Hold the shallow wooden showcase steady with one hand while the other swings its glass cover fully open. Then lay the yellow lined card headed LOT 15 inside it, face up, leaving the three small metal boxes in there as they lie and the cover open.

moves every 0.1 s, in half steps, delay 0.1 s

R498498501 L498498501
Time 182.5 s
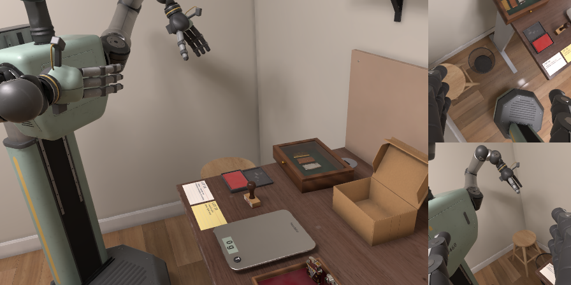C526 R418546461520507598596517479126t500425645i523574647m500574647r477574647e317557397 L473566590537590477463492407126t500576645i523426647m500426647r477426647e405526664

R506500500502502506500t500503500i500496500m500496500r500496500 L503500497496498499500t500496500i500504500m500504500r500504500e497498497
R517504501504506515500t500507500i500493500m500493500r500493500 L513504488492494500500t500493500i500507500m500507500r500507500e493492498
R537508500511510530500t500510500i500491500m500491500r500491500 L528510473484488501500t500490500i500510500m500510500r500510500e497490497
R558510500516516548500t500510500i500491500m500491500r500491500 L542514459475480499500t500489500i500510500m500510500r500510500e512498499
R573514500521520559500t500505502i500498501m500498501r500498501 L554516447466474499500t500491500i500510500m500510500r500510500e538516502
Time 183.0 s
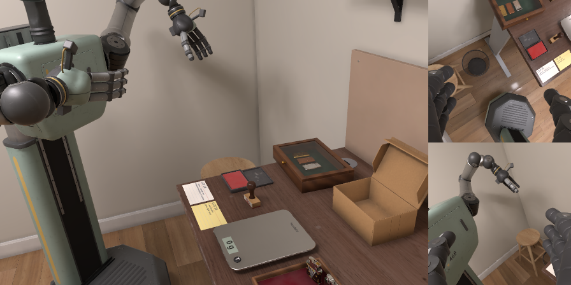C526 R424548461525505597591534475114t500433646i523565647m500565647r477565647e320557397 L477567586539588472470483406114t500567645i523435647m500435647r477435647e405524663

R579514500524522562500t500496499i500501499m500501499r500501499 L558514442461472503500t500493500i500510500m500510500r500510500
R580516502526522563500t500499499i500498499m500498499r500498499 L558514440459470503500t500494500i500511500m500511500r500511500
R578514503530522560500t500502498 L556512441458470506500t500494500i500511500m500511500r500511500
R575514502531522560500t500505499 L553510439455468509500t500493500i500511500m500511500r500511500
R573514502534522561500t500508501i500496501m500496501r500496501 L553508439453468511500t500492499i500511500m500511500r500511500
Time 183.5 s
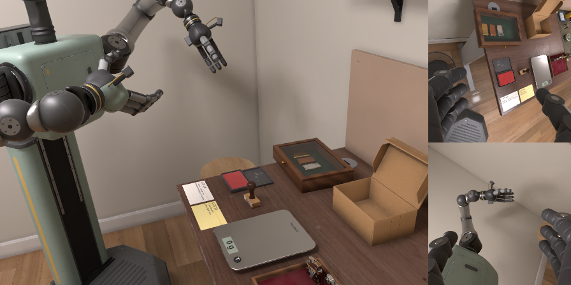C526 R449552461543501590544587478107t500436645i523561646m500561646r477561646e335560394 L496572568547574452500445416086t500556646i523453647m500453647r477453647e423535664

R575514502536522561500t500516502i500491501m500491501r500491501 L552506440452468514500t500491499i500511500m500511500r500511500
R573514502539520558500t500501500i500501500m500501500r500501500 L549506445453468517500t500491500i500512500m500512500r500512500
R571514503541520555500t500497499i500503499m500503499r500503499 L545506448454468519500t500490500i500505500m500505500r500505500
R571516503542522555500e544516502 L545506448454468521500t500490500i500505500m500505500r500505500
R569516501544520554500t500496499i500502500m500502500r500502500e547510503 L545506452454470521500t500490500
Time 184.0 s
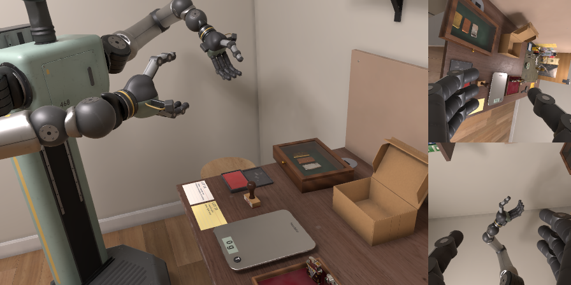C526 R468556461558498582494600506101t500441646i523559647m500559647r477559647e345564394 L509574554553559439530420448062t500545645i523465647m500465647r477465647e434544662

R567518502546520553500e547516505 L544506456453470524500t500490500
R565518500545520550500 L539506460455470525500t500497499i500504499m500504499r500504499
R563518503550522550500 L537508462454470528500t500490498i500507499m500507499r500507499
R563520501551522548500 L538508464456472529500t500498500i500500499m500500499r500500499
R561522502550520546500 L536508467456472529500t500498500i500498500m500498500r500498500
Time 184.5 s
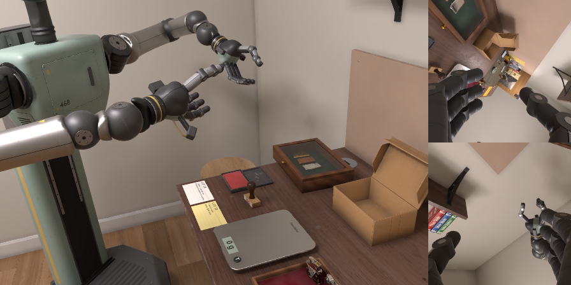C526 R488561462573497568455573551104t500438645i523561647m500561647r477561647e357569396 L522576543559544432558418497045t500534644i523471646m500471646r477471646e444554658

R558524500552520545500 L535512469457472531500
R556524499554522543500 L534514474459472530500
R554526499555522541500 L532516474459474530500
R552526500555522541500e545520519 L530518475457474533500
R551532502557522540500 L531520477457472533500
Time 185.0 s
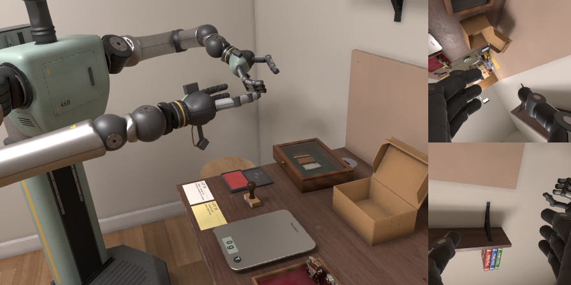C526 R504569461585500552448516584104t500438645i523560647m500560647r477560647e369576400 L533581535566534433572446543047t500533645i523469646m500469646r477469646e453565652

R550532500558524538500 L529522479460472534500
R546536502558524536500 L526522480460472534500
R546536502560524535500 L524526481460472534500
R542538503559526533500 L522530481462472534500
R538540504559526531500 L520530482462472534500
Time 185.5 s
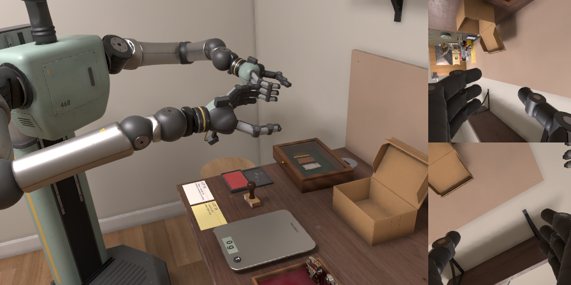C526 R519579461594508534473452584104t500438645i523560647m500560647r477560647e380584407 L541588529573531439566493575047t500533645i523469646m500469646r477469646e459576645

R537544504558526529500 L517532485462472536500
R535546505558528529500e540528539 L513534486462472536500
R533548507560530529500e541528542 L510538485463472538500
R529552508560532527500 L508540485463470538500
R527554509559532525500 L504542484465470537500
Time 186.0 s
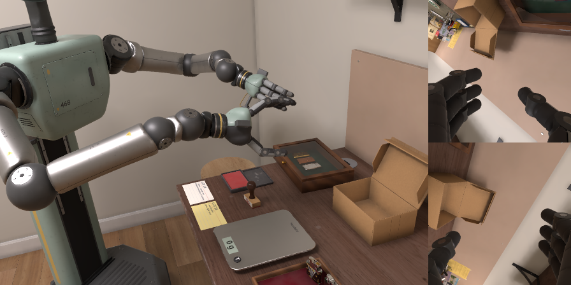C526 R530593463596521517512412545104t500438645i523560647m500560647r477560647e391593417 L546599525577535447538541583047t500533645i523469646m500469646r477469646e463588636

R524554512559532525500 L500544485467470536500
R523556514559534525500 L496544485465468537500e507538459
R519558515557536524500 L492544486467468536500e506536457
R516560520558538523500 L487548483467468538500
R513562523558538523500 L483548484467466538500
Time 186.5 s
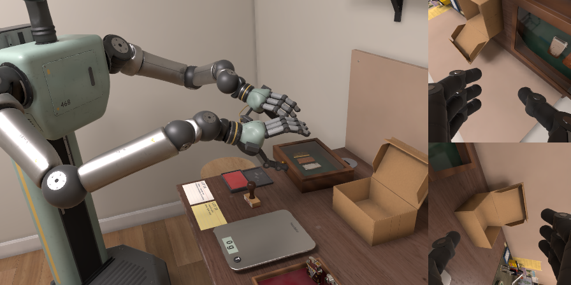C526 R537609466592539503539409485104t500438645i523560647m500560647r477560647e399603433 L546612522578546457495573568047t500533645i523469646m500469646r477469646e465598626

R509564524558540521500 L477548484470466540500
R506562527554540522500 L472548483472466539500
R502560531552540521500 L470546483473466537500
R501560533549540519500e521512567 L466544483475466536500
R499550525540534516500 L469534486480472531500e495532439
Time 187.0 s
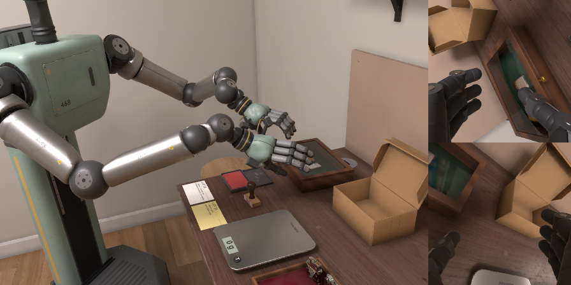C526 R539628474582558496538442428104t500438645i523560647m500560647r477560647e406612453 L539626517571562466449578537047t500533645i523469646m500469646r477469646e464612610

R497532518528524511500 L478522490487480520500e501514460
R496516509516512506500 L488512495493488512500e502506477
hold
L495498497
hold
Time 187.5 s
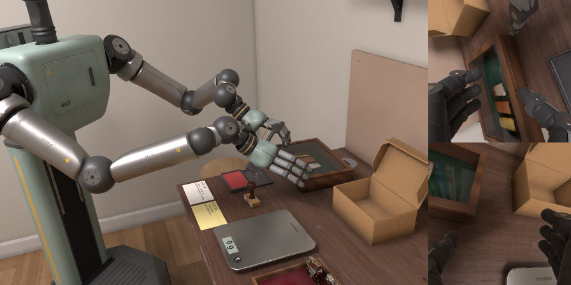C526 R539635477576564496530459414104t500438645i523560647m500560647r477560647e408613462 L535632515566568469435573522047t500533645i523469646m500469646r477469646e463617601

hold
L498496501
hold
R496494499
hold
R496496499500502500500
hold
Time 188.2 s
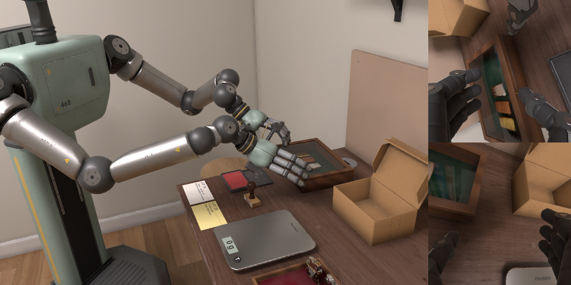C526 R539634477577564496530459414104t500438645i523560647m500560647r477560647e408613462 L535631515566568469435573522047t500533645i523469646m500469646r477469646e463617600

hold
R500504500 L498504501
R506508500 L503514503
R513514501 L506528507
R518518503 L508536506
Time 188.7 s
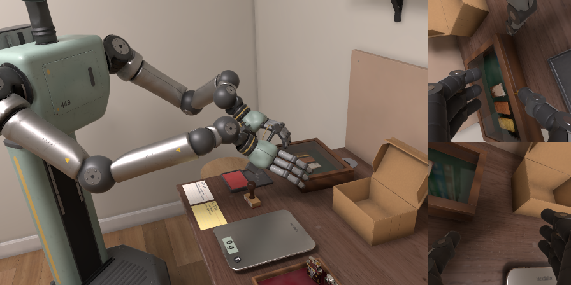C526 R540635477576564495529459414104t500438645i523560647m500560647r477560647e408613462 L536633515566568469435573522047t500533645i523469646m500469646r477469646e462617602

R519522503 L510542506
R521522502500498500500 L510540506
R519518503 L513532509
R515512502 L514522506
R511508503 L516512504
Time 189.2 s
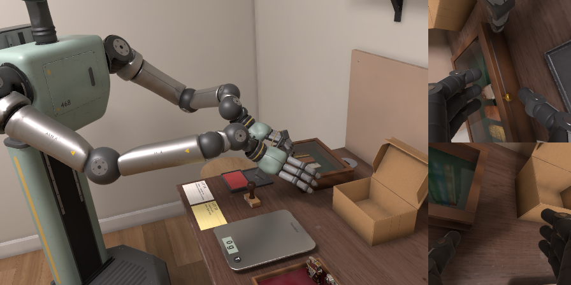C526 R546642478576565496530459414104t500438645i523560647m500560647r477560647e413608466 L540645518566568469435573522047t500533645i523469646m500469646r477469646e460617609

R509500502 L515504502
R506498500 L511494501
R504498501 L507486502
L502478501
R498494501 L502472499
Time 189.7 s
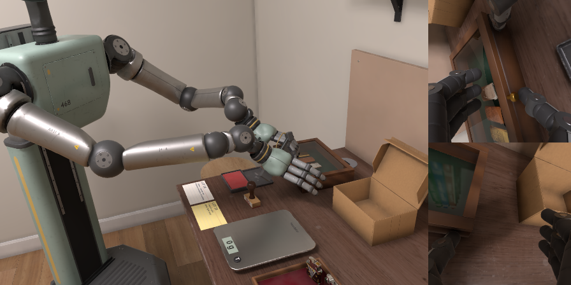C526 R549643479576565496530459414105t500438645i523560647m500560647r477560647e415605467 L544645519566568469435573522047t500533645i523469646m500469646r477469646e461616609

R496486499 L502464499
R495476497 L502464501e513490488
R496472499 L504470501
R498474501 L507480502
R507486502 L507486502
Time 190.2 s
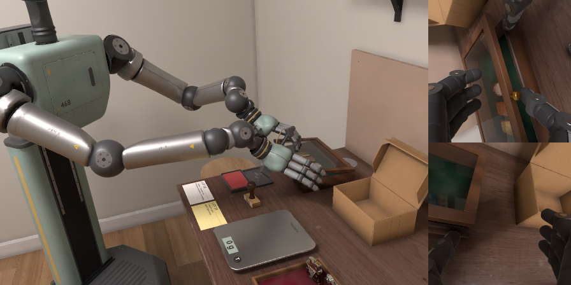C526 R549639479576564496530459414105t500438645i523560647m500560647r477560647e415605467 L545637519566568469435573522048t500534645i523469646m500469646r477469646e463614607

R516496504 L506488500t500498500
R511506503 L506490500
R502510499 L506488500501502498500
R496514499 L508478500505504496500
R498514499 L512466499507508496500
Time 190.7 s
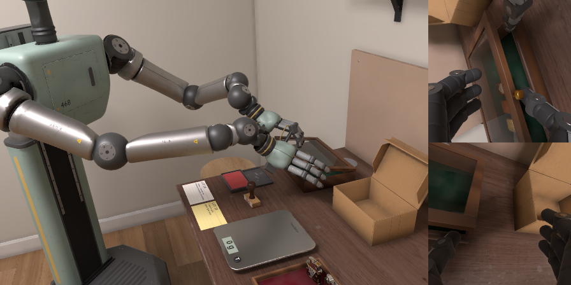C526 R552637479576564496530459414104t500439645i523560647m500560647r477560647e418601469 L547635519566568469436573523048t500534645i523469646m500469646r477469646e465613606

L520448498512512492500
R498512499 L527434499516516489500
L537424500517520487500
L542428501519520486500
L551430504521520486500t500498500
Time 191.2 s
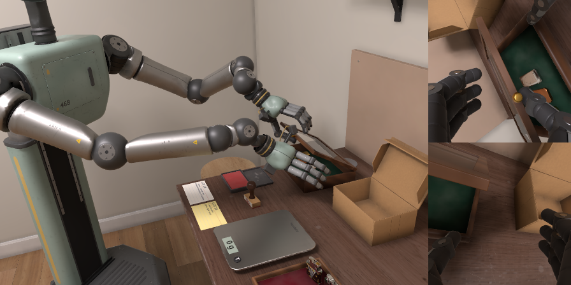C526 R552638479576565497531460414104t500439645i523560647m500560647r477560647e418601469 L554620519568566468446574539048t500534645i523469646m500469646r477469646e471605602

L559440504521520486500
Rt500498501 L568448506521522486500
L571460507519520486500
Rt500498500 L573470508518520484500
Rt500498500 L569480510517518487500
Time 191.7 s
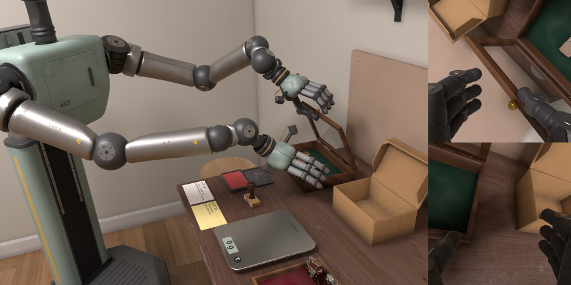C526 R551638479576565497531460414104t500439645i523560647m500560647r477560647e418601469 L574604522570564467467569564047t500533645i523469646m500469646r477469646e480589598

L561488510514512490500
L547496505508508492500t500500501
L538500504505506495500t500501500
Rt500498500 L530500504503504497500
L521500502
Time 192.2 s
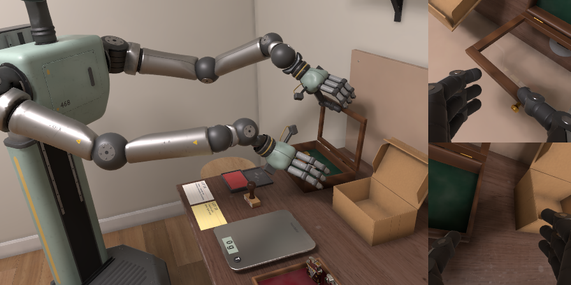C526 R551638479576565497531460414104t500439645i523560647m500560647r477560647e418601469 L587602524571562466478565573047t500533645i523469646m500469646r477469646e482584595

Rt500497500 L511500501501500498500
L504500499
hold
hold
Rt500498499 L498498501
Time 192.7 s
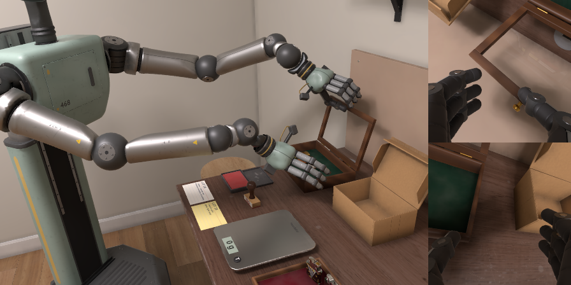C526 R552638479576565497531460414104t500438645i523560647m500560647r477560647e418601469 L591603525571562467479564574047t500533645i523469646m500469646r477469646e483582593

L498498501
hold
hold
L496496499
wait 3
R496504499 L486494496t500496500i500503500m500503500r500503500
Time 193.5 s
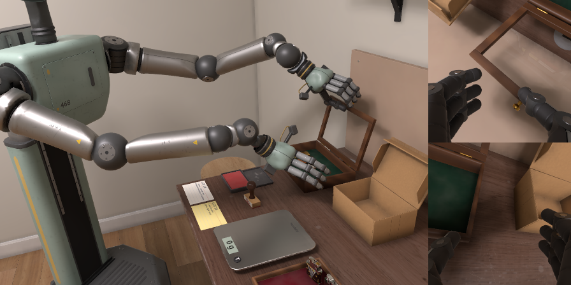C526 R552638479576565497531460414104t500438644i523560647m500560647r477560647e418601469 L591602525571562467479564574047t500533645i523469646m500469646r477469646e483582594

R491498498 L471486494t500496499i500501500m500501500r500501500
R483482499498502499500t500498501 L449478489501500502500t500489497i500505499m500505499r500505499
R474462497 L429474483501502504500t500498500i500502500m500502500r500502500
R462448492t500501501e483520476 L412482475500502506500t500496500i500502500m500502500r500502500
R454444486500502500500t500502500e482518474 L407494466499504511500t500503502i500500501m500500501r500500501e498508492
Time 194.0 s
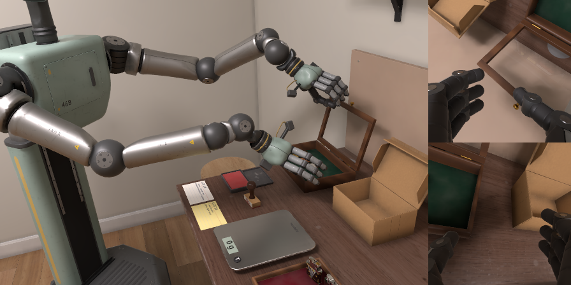C526 R548633479576565496530459414107t500436645i523560647m500560647r477560647e415605467 L579599522570563466479564574038t500527644i523472646m500472646r477472646e482585596

R457436473501504504500 L405508456500506515500t500502501
R466434460502504508500 L406516454501506516500e503500481
R478432446501506512500 L406524454501508516500e506486490
R487428433502508516500 L404526454501508518500t500501500e508474500
R490424428505510517500 L404530454499508519500e508468500
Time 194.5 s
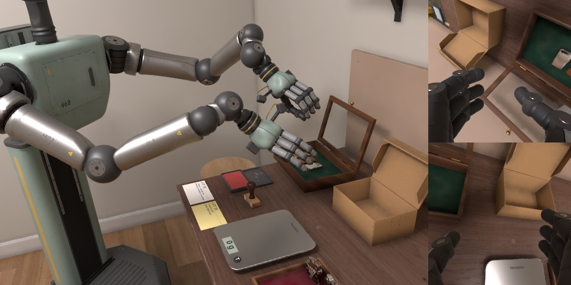C526 R539616468572569493529462412105t500438645i523560647m500560647r477560647e413606462 L553603509559571462475561575039t500529645i523472647m500472647r477472647e482585594

R490426428505510519500 L404532454499506519500e508470500
R491430430503510518500 L406536456501506516500e509468493
R493436438502508516500 L408538455501508516500e507470490
R493452452503508512500 L409540457501508516500e507470488
R493466469502506508500 L409544457499508517500e506470484
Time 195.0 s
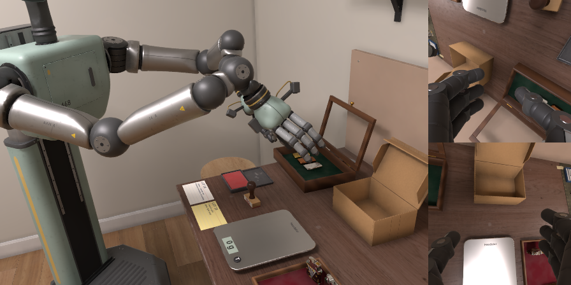C526 R538597449558581491526471408105t500438645i523560647m500560647r477560647e423584461 L526615495544580458469557576040t500529645i523472647m500472647r477472647e484575593

R496484485 L411546459499508517500e505472482
R496492495 L411548459501506516500e506472476
L413552458500506515500e504486470
L416552461500506515500
L419554463500508515500
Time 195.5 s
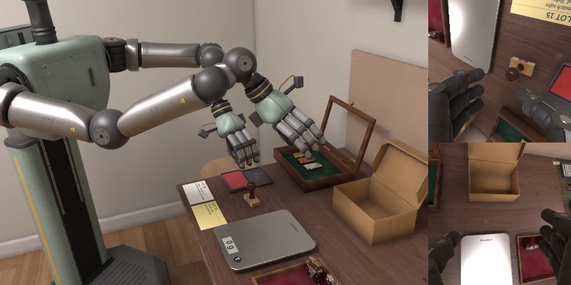C526 R537595447557582490525471408105t500438645i523560647m500560647r477560647e423581460 L505628485531584456466553578040t500529645i523472647m500472647r477472647e485570589

L428548466497506513500
L443538475499504511500
L462524482500502506500
L483510490
L493502498
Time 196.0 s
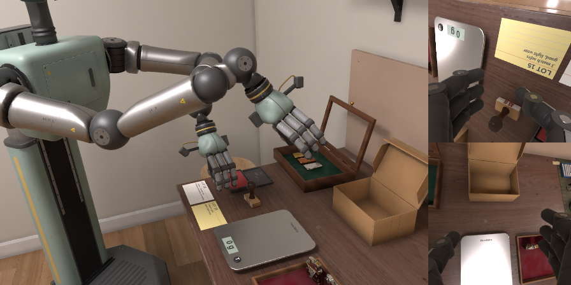C526 R538595447557582490525471408105t500438645i523560647m500560647r477560647e423582460 L490638477521587455464550579040t500529645i523472647m500472647r477472647e485577582

hold
hold
hold
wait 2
R494500500
hold
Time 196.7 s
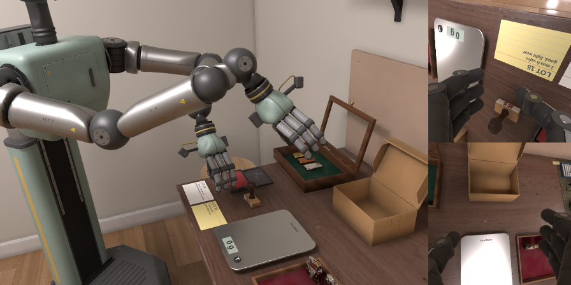C526 R537595447557582490525471408105t500438645i523560647m500560647r477560647e423582460 L490638477521587455464550579040t500529645i523472647m500472647r477472647e485577581

hold
R498496501
hold
L498500501
L498506501
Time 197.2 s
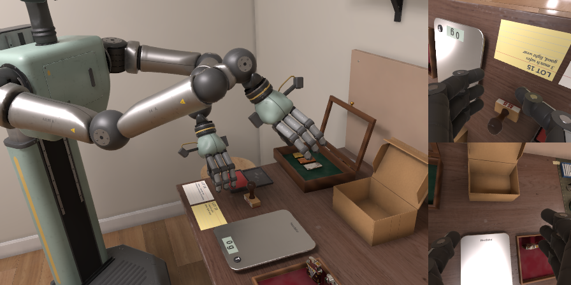C526 R537595447557582490525471408105t500438645i523560647m500560647r477560647e423582460 L490638477521586455464550579040t500529645i523472647m500472647r477472647e484577581

L499516502
L501528504
L501532504
L501534504
L501532504
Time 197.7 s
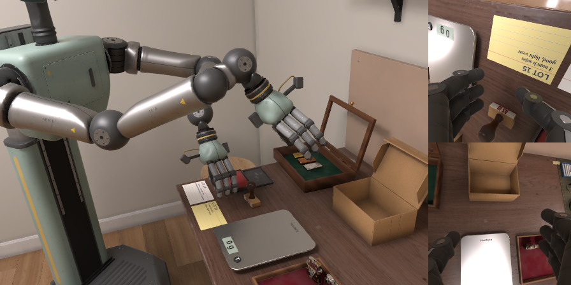C526 R537595447557582490525471408105t500438645i523560647m500560647r477560647e423582460 L491645478521587455464550579040t500529645i523472647m500472647r477472647e484581583

L501526502
L498522501
L498516501
L498512501
L498508501
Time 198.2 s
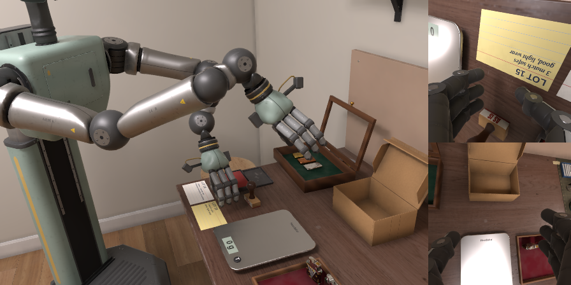C526 R537595447557582490525471408105t500438645i523560647m500560647r477560647e423582460 L491652479521587455464550579039t500529645i523472647m500472647r477472647e483585584

hold
L498504499
Lt500503501e499496498
hold
hold
L496502499t500504501
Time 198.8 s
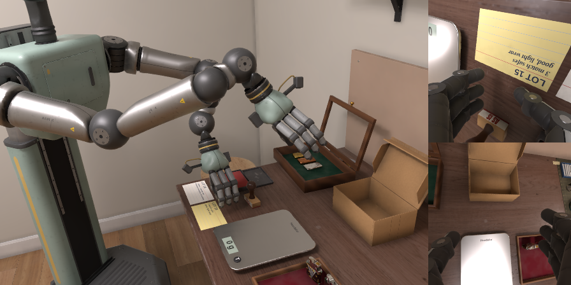C526 R537595447557582490525471408105t500438645i523560647m500560647r477560647e423582460 L491652479521587455464550579038t500528644i523472647m500472647r477472647e483584584

L491502496
L481500493t500505501
L473500493
L466500491t500505501
L461500488
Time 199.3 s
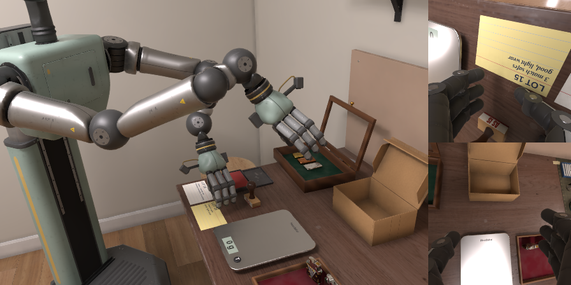C526 R537595447557582490525471408105t500438645i523560647m500560647r477560647e423582460 L489652478522587455464550579039t500528645i523472647m500472647r477472647e483584583

L461500486t500505501
L460500484
L461500486
L463500488t500504501
L468500490
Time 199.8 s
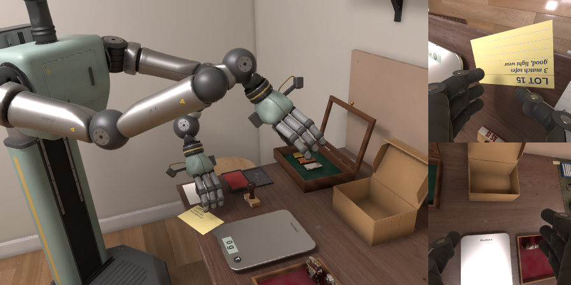C526 R537595447557582490525471408105t500438645i523560647m500560647r477560647e423582460 L480652474522587455464550579041t500530645i523472647m500472647r477472647e482586577

L475496493
L482488495
L491480496
L496478499t500499500
L498482501t500497500
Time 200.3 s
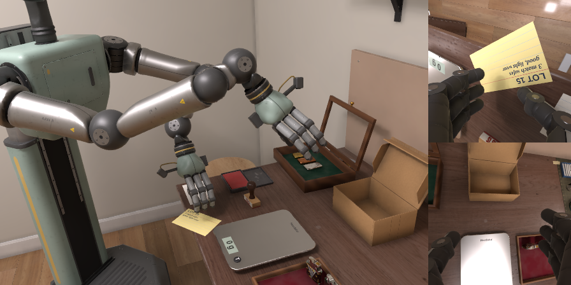C526 R537595447557582490525471408105t500438645i523560647m500560647r477560647e423582460 L475650472521587455464550579043t500533646i523472647m500472647r477472647e482586573

L501488502t500497499
hold
hold
L498498499
L496498499
L486498502496502499500
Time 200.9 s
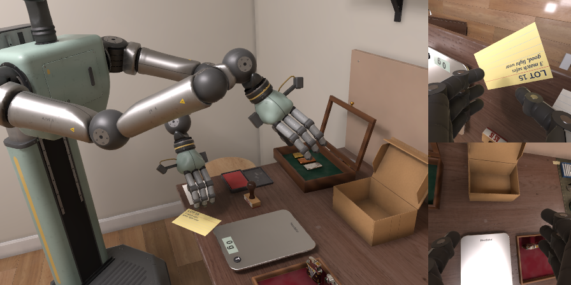C526 R537595447557582490525471408105t500438645i523560647m500560647r477560647e423582460 L475647472521587455464550579040t500530645i523472647m500472647r477472647e482584573

L474500503493502498500
L456502506486500496500e497516518
L438504509481500493500
L434508510478500490500
L442512508476500490500
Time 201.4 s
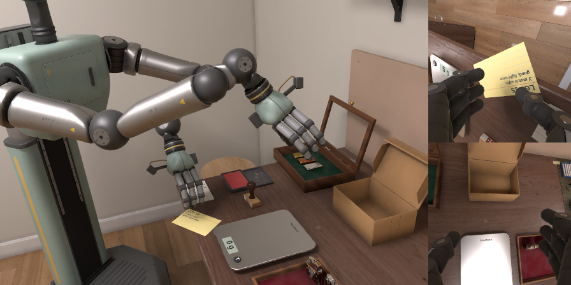C526 R537595447557582490525471408105t500438645i523560647m500560647r477560647e423582460 L466648473524581447467559574040t500530645i523472647m500472647r477472647e481588577

L456520506477500492500
L474524505479500493500e475550567
L485528504479500493500e473546568
L495532504479500491500e473540560
L506530500481500491500e475536543
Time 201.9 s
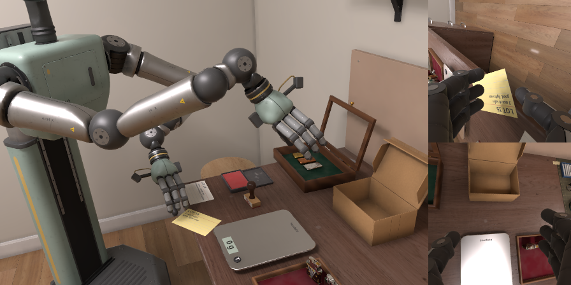C526 R537595447557582490525471408105t500438645i523560647m500560647r477560647e423582460 L456654474530567432472574561040t500530645i523472647m500472647r477472647e475601591

L514518492488500493500e485522519
L519508486493500496500
L515502485
L509500489
hold
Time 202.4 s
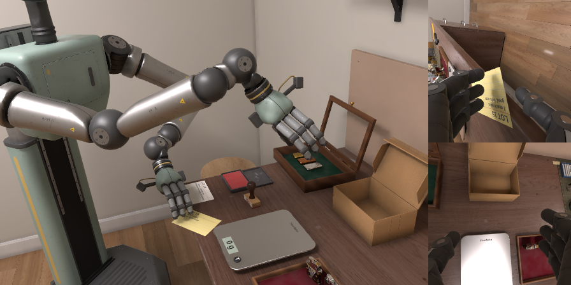C526 R537595447557582490525471408105t500438645i523560647m500560647r477560647e423582460 L459659472533559426476581554040t500530645i523472647m500472647r477472647e472606596

hold
hold
Lt500489502i500507502m500506502r500507502
Lt500486500i500507501m500509499r500507501
Lt500485500i500508501m500510499r500508501
Lt500484497i500510499m500511498r500510499
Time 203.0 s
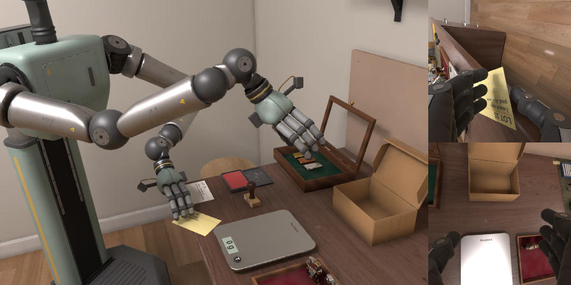C526 R537595447557582490525471408105t500438645i523560647m500560647r477560647e423582460 L460659471533559426476581553025t500521646i523477648m500478647r477477648e472606596

Lt500486497i500510499m500510499r500510499
Lm500510498
Lm500510497
Lt500496499m500510497
Lt500495498m500511496
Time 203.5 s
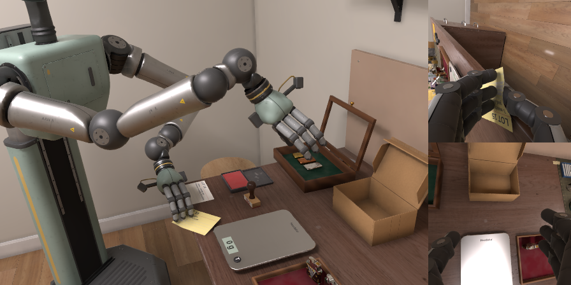C526 R537595447557582490525471408105t500438645i523560647m500560647r477560647e423582460 L460659471533558426476581553000t500507643i523488647m500490645r477487647e472606596

Lt500492497r500502499
Lt500491497
Lt500490496r500503498
Lt500490496r500504499
L498494501r500505498
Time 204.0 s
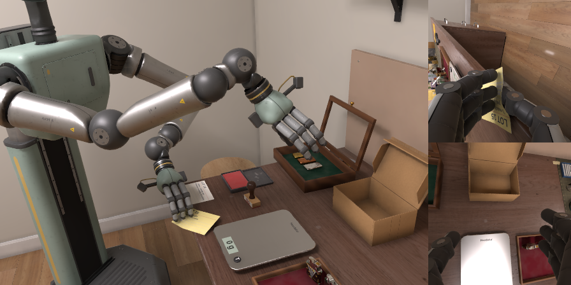C526 R537595447557582490525471408105t500438645i523560647m500560647r477560647e423582460 L460659471533558426476581553000t500505643i523488647m500490646r477488647e472606596

L499484502
L497466503
L496448501
L494432502t500502499r500497502e514476498
L497422503t500504499r500494503e519470493
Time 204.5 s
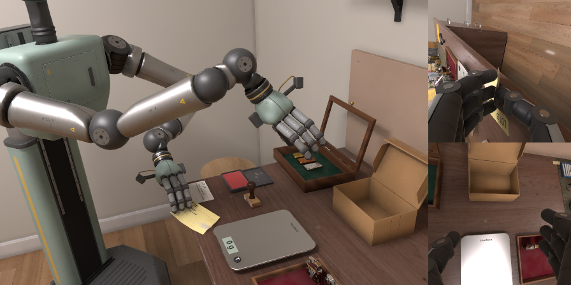C526 R537595447557582490525471408105t500438645i523560647m500560647r477560647e423582460 L460650472533559426476581553000t500503643i523488647m500490646r477491646e473604597

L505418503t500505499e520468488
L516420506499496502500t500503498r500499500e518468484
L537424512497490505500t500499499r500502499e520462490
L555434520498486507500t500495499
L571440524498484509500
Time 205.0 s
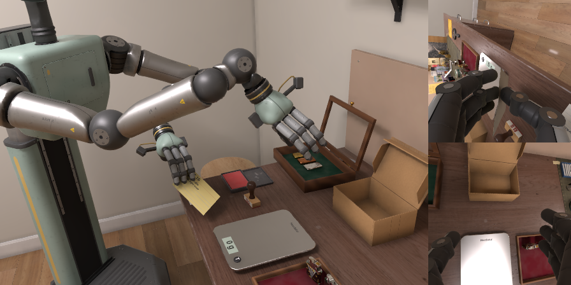C526 R537595447557582490525471408105t500438645i523560647m500560647r477560647e423582460 L466628474535558426471582550000t500509642i523488647m500495644r477487647e478595595

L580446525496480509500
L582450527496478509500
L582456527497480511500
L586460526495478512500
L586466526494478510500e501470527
